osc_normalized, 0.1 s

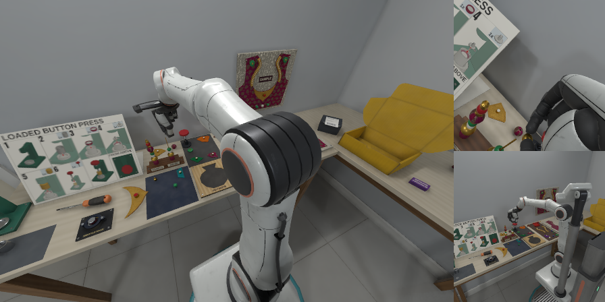R 665 101 186, 3 1 -100, 98 20 4, 3, tips 24 48 155, 26 80 157, 9 64 89, -14 60 80, -31 60 72. Base. Camera 16 118 595, 67 -34 -66, -45 -89 0

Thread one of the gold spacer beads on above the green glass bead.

[-0.006, 0.026, -0.033, 0.000, 0.000, 0.000, 1.00, 0.000, 0.000, 0.000, 0.000, 0.000, 0.000, 0.000, 0.000, 0.000, 0.000, 0.000, 0.000, 0.000, 0.000, 0.000, 0.000, 0.000, 0.000]
